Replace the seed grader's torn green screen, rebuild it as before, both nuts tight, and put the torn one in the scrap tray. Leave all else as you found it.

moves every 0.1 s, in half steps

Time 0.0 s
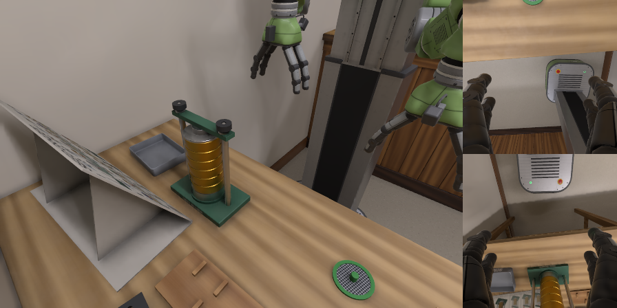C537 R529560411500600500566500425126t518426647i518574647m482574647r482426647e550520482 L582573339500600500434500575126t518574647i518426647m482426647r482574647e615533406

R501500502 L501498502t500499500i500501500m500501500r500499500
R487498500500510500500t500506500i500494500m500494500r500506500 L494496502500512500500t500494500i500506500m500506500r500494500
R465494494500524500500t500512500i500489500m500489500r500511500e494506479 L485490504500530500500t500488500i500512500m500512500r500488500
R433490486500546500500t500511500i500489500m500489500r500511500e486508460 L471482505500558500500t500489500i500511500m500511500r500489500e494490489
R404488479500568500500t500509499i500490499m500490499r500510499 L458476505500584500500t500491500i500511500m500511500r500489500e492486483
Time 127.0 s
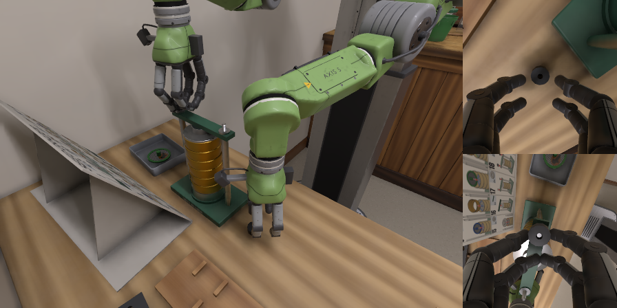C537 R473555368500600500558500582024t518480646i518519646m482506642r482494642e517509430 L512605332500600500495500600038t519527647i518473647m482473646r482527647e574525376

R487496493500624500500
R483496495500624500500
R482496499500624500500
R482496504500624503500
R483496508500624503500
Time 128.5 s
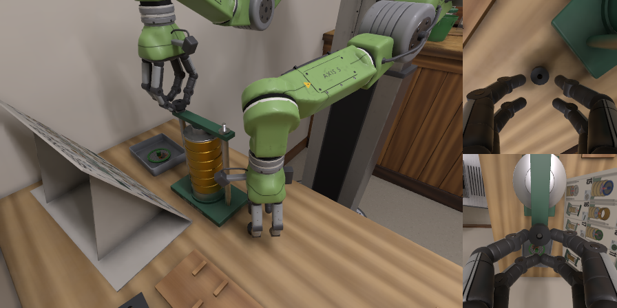C537 R466555374500600500428500431024t518480646i518520646m482507642r482494642e512521430 L512605332500600500495500600038t519527647i518473647m482473646r482527647e574525376

R509496508500558500500t500499500i500501500m500501500r500499500
R507498505500528500500i500501500m500501500r500499500
Rt500499500i500502500m500502500r500498500
Rt500498500i500502500m500503500r500497500
Rt500495499i500504499m500508501r500492501
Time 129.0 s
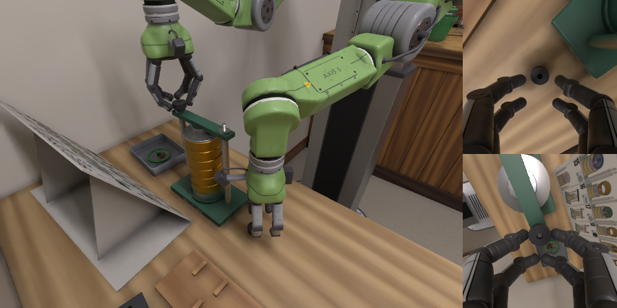C537 R468555374500600500412500452029t518478647i518523647m482509642r482491642e513521431 L512605332500600500495500600038t519527647i518473647m482473646r482527647e574525376

Rt500496500i500503500m500512503r500488503
Rt500499500m500512504r500488504
R500498500500474500500m500509503r500491503
R493498495500426500500m500506502r500494502
R490496490500390500500
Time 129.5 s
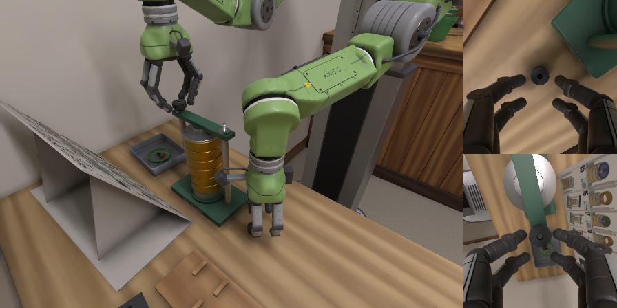C537 R467556374500600500425500433035t518475646i518526647m482523646r482477646e512520431 L512605332500600500495500600038t519527647i518473647m482473646r482527647e574525375

R492496486500378500500
R496498485500376500500r500499500
R500498484500376500500r500499500
R505498483500376500500
R509496485500376500500
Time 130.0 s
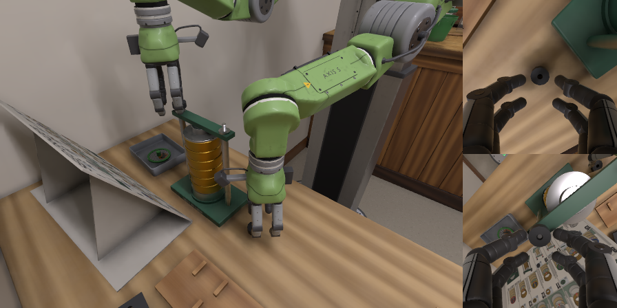C537 R465555369500600500526500403035t518475646i518526647m482525647r482475647e511515428 L512605332500600500495500600038t519527647i518473647m482473646r482527647e574525376

R513496487500376500500
R515498490500378500500
R517498492500378500500
R519498495500376500500
R520498500500376500500
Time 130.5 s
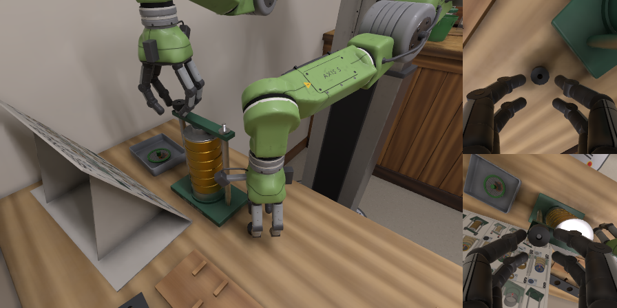C537 R469555366500600500598500481035t518475646i518526647m482525647r482475647e513511427 L512605332500600500495500600038t519527647i518473647m482473646r482527647e574525375

R519498505500376500500
R520498510500376500500
R517498512500376500500
R514498514500376500500
R512500519500376500500
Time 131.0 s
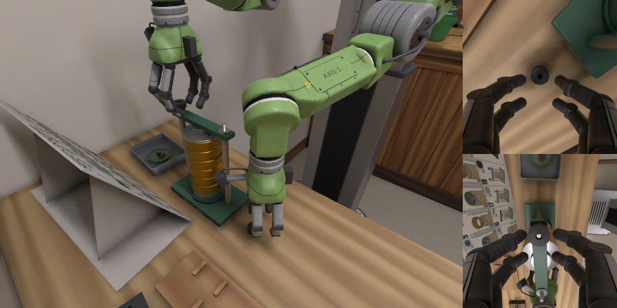C537 R473555368500600500560500580035t518475646i518526647m482525647r482475647e517509430 L512605332500600500495500600038t519527647i518473647m482473646r482527647e574525375

R509500521500376500500
R505498522502376499500
R500498520503378500500
R496498518500378500500
R492500519500376500500
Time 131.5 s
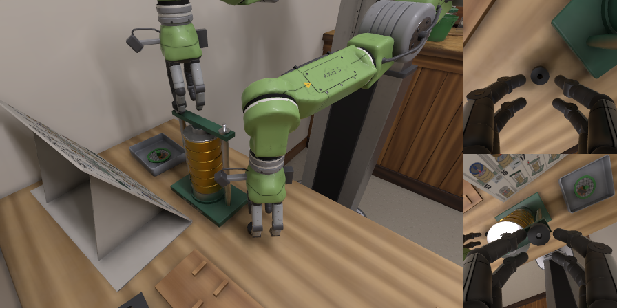C537 R474555373500600500456500590035t518475646i518526647m482525647r482475647e519505435 L512605332500600500495500600038t519527647i518473647m482473646r482527647e574525375

R488498517500376500500
R489498511500392500500t500505500i500494500m500494500r500506500e495460504 Le496500498
R492498506500424500500t500511500i500488500m500489500r500511500
R497498505500458500500t500502500i500495499m500495499r500504499
R498500504500484500500t500506498i500490496m500491497r500509497
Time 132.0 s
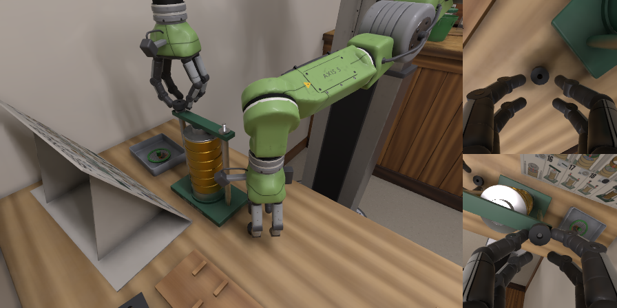C537 R471555375500600500405500530026t518479647i518522648m482517647r482482647e518499437 L512605332500600500495500600038t519527647i518473647m482473646r482527647e574525375

Rt500511495i500482492m500487494r500514494
Rt500513494i500481492m500485493r500515493
Rt500515494i500479492m500488495r500512495
Rt500515495i500480493m500493498r500506498
hold
hold
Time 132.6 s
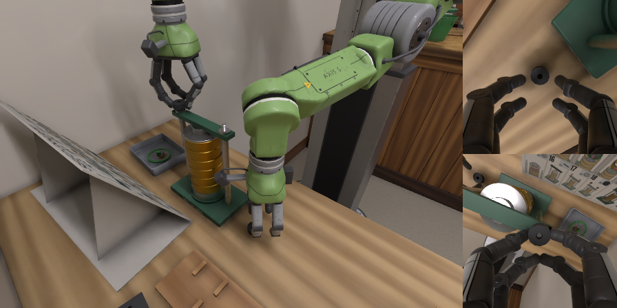C537 R471555375500600500404500529024t519480646i518520646m482506642r482493642e518499437 L512605332500600500495500600038t519527647i518473647m482473646r482527647e574525375

hold
R506498498500548500500
R512498493500598500500
R514498489498622501500
R512498486500624503500
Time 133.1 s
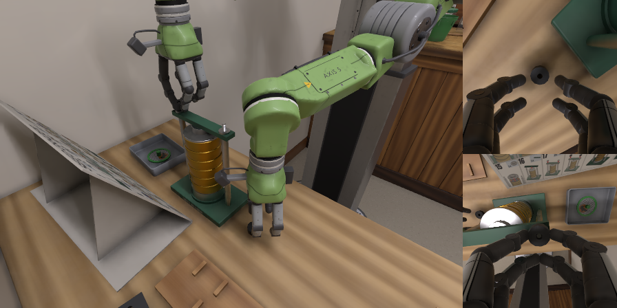C537 R473555373500600500442500582024t518480646i518520646m482505642r482493642e519502436 L512605332500600500495500600038t519527647i518473647m482473646r482527647e574525375

R508500484500624500500
R504498482500624500500
R499498483498626501500
R495500484498626501500
R492500486498624501500
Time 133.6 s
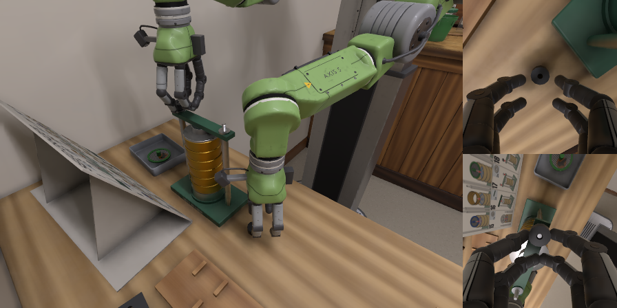C537 R474555368500600500548500588024t518480646i518520647m482505642r482493642e517506432 L512605332500600500495500600038t519527647i518473647m482473646r482527647e574525375

R489498489500626500500
R484498492500626500500
R482498496498624501500
R482498499498624501500
R482498504498624501500
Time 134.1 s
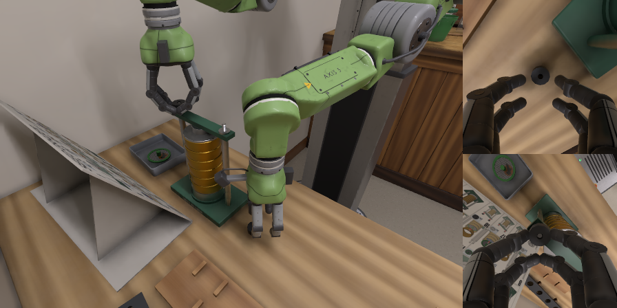C537 R469555366500600500600500495024t518481646i518520647m482505642r482493642e514510428 L512605332500600500495500600038t519527647i518473647m482473646r482527647e574525376

R482500509500624500500
R484500512500624500500
R487498516500624500500
R489498519498624501500
R493500521498624501500
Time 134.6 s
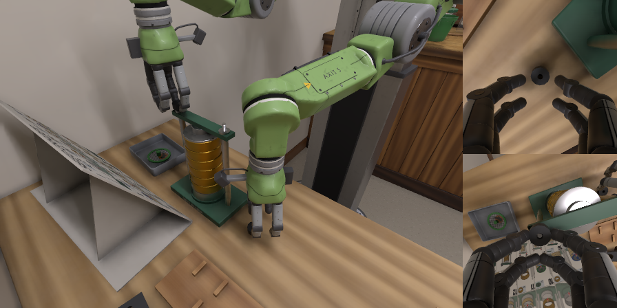C537 R465556369500600499540500408024t518481646i518520647m482505642r482493642e511513428 L512605332500600500495500600038t519527647i518473647m482473646r482527647e574525376

R497500522500624500500
R502498522500624500500
R506500521500624500500
R509500518500624500500
R511498517500618500500t500511496i500484494m500496498r500505498
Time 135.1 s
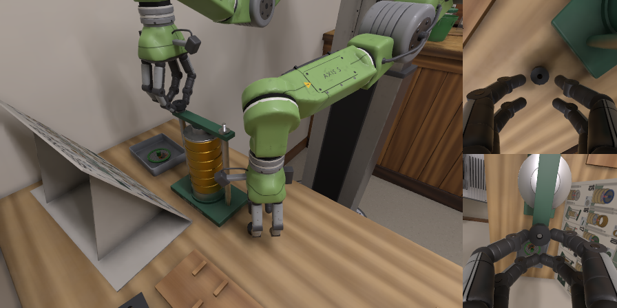C537 R466556373500600500436500423024t518480646i518520647m482505642r482493642e512519430 L512605332500600500495500600038t519527647i518473647m482473646r482527647e574525376

R511498511500590500500t500504499i500495499m500499500r500502500
R508500507500558500500t500499500i500501500m500501500r500499500
R504500505500528500500t500499500i500501500m500501500r500499500
R502498503t500499500i500502500m500502500r500498500
Rt500499500i500503500m500502500r500497500
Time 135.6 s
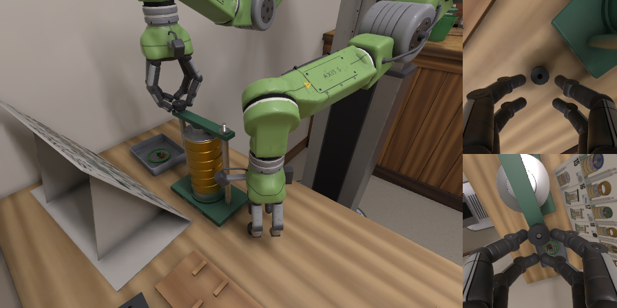C537 R467556374500600500412500452029t518477647i518522647m482508642r482491642e513521431 L512605332500600500495500600038t519527647i518473647m482473646r482527647e574525375

R502498503500500500500t500495500i500505500m500508501r500492501
Rt500495500i500503500m500513503r500488503
Rt500497500m500513503r500488503
Rt500501500m500510503r500491503
R499498498500472500500m500506502
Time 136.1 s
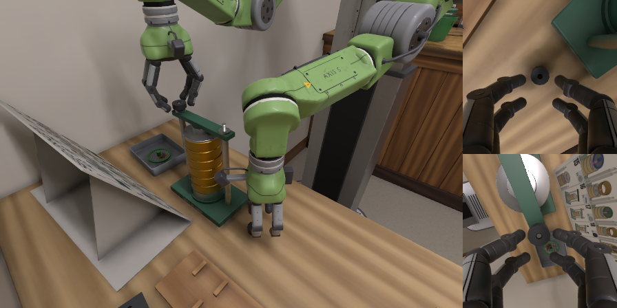C537 R467556374500600500413500451036t518474647i518526647m482522646r482477646e513521431 L512605332500600500495500600038t519527647i518473647m482473646r482527647e574525376

R493498495500426500500r500497501
R490496490500390500500m500502500
R492496486500378500500
R495498484500376500500r500499500
R500498484501376502500
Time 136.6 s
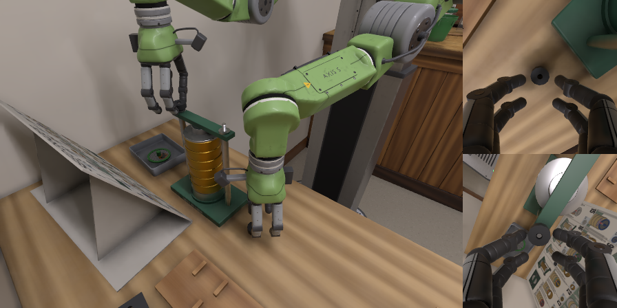C537 R465556371500600500493500400035t518475647i518526647m482525646r482475647e511516429 L512605332500600500495500600038t519527647i518473647m482473646r482527647e574525376

R505498483500376500500
R509498485500376500500
R511498489500376500500
R515498490500376500500
R519498492500376500500
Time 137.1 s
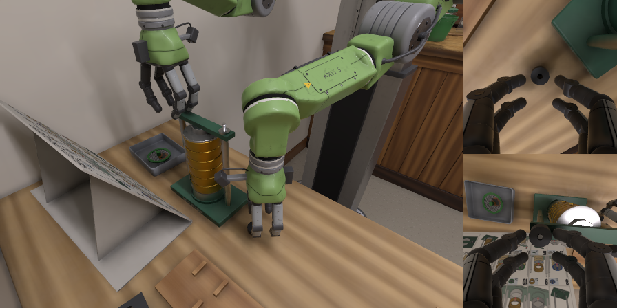C537 R467556367500600500587500450035t518475647i518526647m482525646r482475647e512512427 L512605332500600500495500600038t519527647i518473647m482473646r482527647e574525376

R519498495500376500500
R520498500500376500500
R519498505500378500500
R519498508500376500500
R517498512500376500500
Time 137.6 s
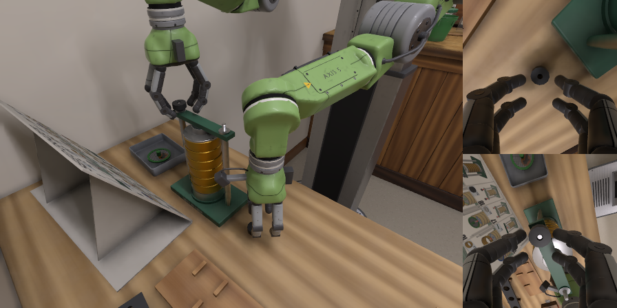C537 R472556367500600500583500555035t518475647i518526647m482525646r482475647e515510429 L512605332500600500495500600038t519527647i518473647m482473646r482527647e574525376

R515498516500376500500
R512498519500376500500
R509498518502376499500
R503498520502376499500
R499500521500376500500
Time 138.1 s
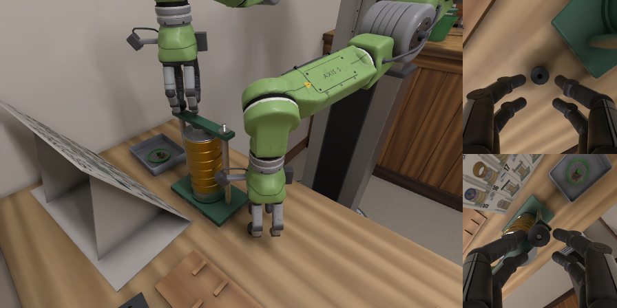C537 R474556371500600500487500599035t518475647i518526647m482525646r482475647e518507433 L512605332500600500495500600038t519527647i518473647m482473646r482527647e574525375

R496500521500376500500
R492498519500376500500
R490498516500376500500
R489498511500394500500t500506500i500494500m500495500r500506500e495458504 Le496500498
R493498508500426500500t500512500i500488500m500489500r500511500
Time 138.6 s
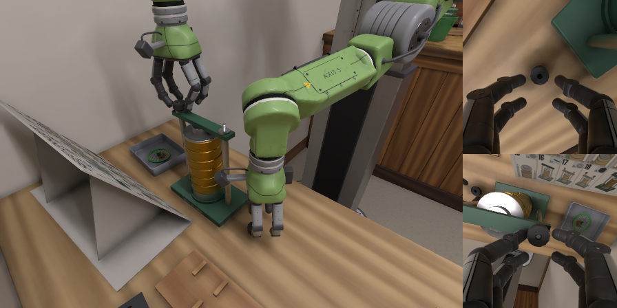C537 R471556375500600500408500540029t518477647i518523647m482523646r482478647e518501436 L512605332500600500495500600038t519527647i518473647m482473646r482527647e574526376

R497498505500458500500t500512500i500488500m500488500r500512500
R498500504t500504498i500496498m500497499r500503499
Rt500509495i500486493m500492495r500509495
Rt500516492i500477489m500485492r500516491
Rt500517492i500476489m500484492r500516491
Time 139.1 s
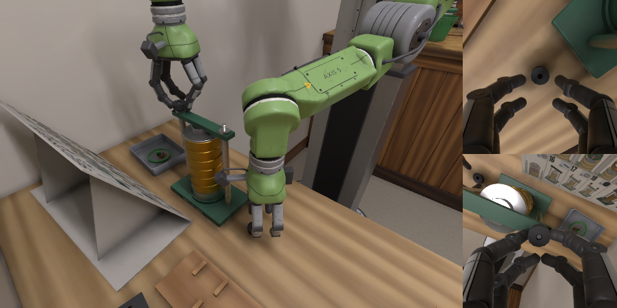C537 R471556375500600500404500529024t518479647i518519646m482507641r482494641e518499436 L512605332500600500495500600038t519527647i518473647m482473646r482527647e574526375

R504498502500526500500t500520493i500475490m500488495r500512495 L501504502
R512498499501572502500 L504516502
R515498493501608502500t500520493 L504524502
R515498490498624501500 L502524503
R511498489498626501500 L501518504t500494500i500506500m500505500r500494500
